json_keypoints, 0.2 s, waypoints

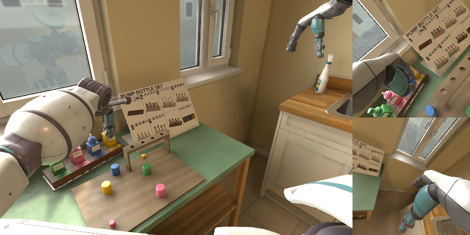R 706 -281 1320, 0 0 -100, 100 0 0, 119, tips 21 -14 152, 30 130 154, 6 130 155. L 782 501 1027, 6 1 -100, -99 -11 -6, 2, tips 20 -45 152, 34 -75 155, 9 -59 152. Base. Camera 36 400 1455, 86 -21 -46, -24 -97 -2
{"right": {"points": [706.2, -281.1, 1439.6, 636.6, -281.3, 1319.6, 775.6, -281.1, 1319.5], "thumb": [21.3, -13.6, 151.9], "index": [30.0, 129.6, 153.6], "middle": [5.7, 130.3, 154.5]}, "left": {"points": [774.8, 500.2, 1147.0, 771.5, 499.9, 1026.5, 793.0, 502.4, 1027.9], "thumb": [20.5, -45.1, 152.3], "index": [34.1, -75.1, 155.2], "middle": [8.7, -59.1, 151.8]}, "base": [0.0, 0.0, 0.000]}

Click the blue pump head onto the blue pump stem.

{"right": {"points": [706.0, -280.8, 1439.9, 636.3, -281.0, 1320.0, 775.3, -280.8, 1319.8]}, "left": {"points": [806.3, 543.5, 1151.6, 804.5, 544.0, 1031.2, 824.3, 546.4, 1032.6], "thumb": [24.9, -60.9, 147.1], "index": [31.2, -59.4, 149.7], "middle": [8.6, -60.2, 152.8]}}
